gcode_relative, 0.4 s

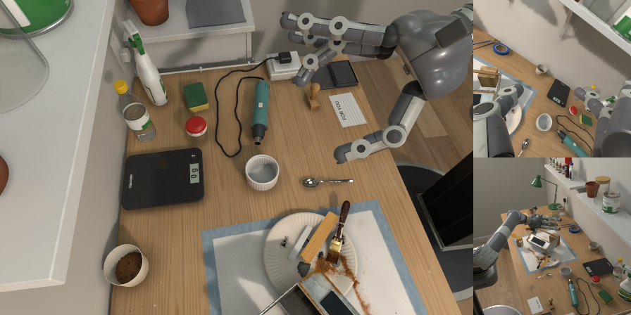R 595 71 411, 88 13 -46, 33 -86 39, 97, tips 0 -67 176, 30 125 157, 0 53 178, -30 125 157. Camera 730 333 742, -1 -52 -86, -99 11 -5

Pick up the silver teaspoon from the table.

G91 G1 X0.2 Y-5.8 Z-29.0 A-13.5 B4.2 C6.9 S63.6
M100 (thumb) 0.0 11.2 0.4
M100 (middle) 0.0 -15.9 -18.3
